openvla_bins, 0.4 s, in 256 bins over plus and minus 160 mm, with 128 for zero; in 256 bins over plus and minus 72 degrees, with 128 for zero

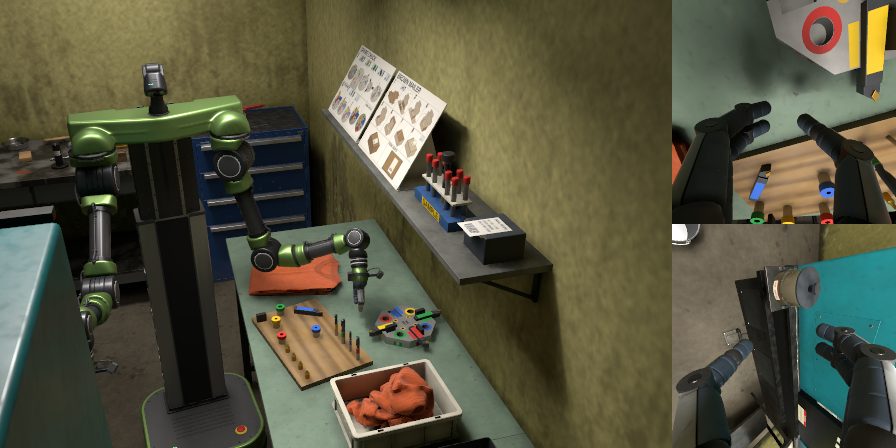R -618 486 1607, 19 95 -24, 19 -28 -94, 70, tips 0 -44 146, 12 43 147, -12 43 147. L 85 285 2308, 3 89 46, 5 46 -89, 29, tips 0 24 145, 12 -22 147, -12 -23 147. Base. Camera 1386, -1 -89 -46

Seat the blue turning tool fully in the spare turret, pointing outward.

127 128 128 128 128 128 142 128 128 128 128 128 128 128 128 128 43 125 137 128 144 136 58 128 128 128 128 128 128 128 128 128 128 128 128
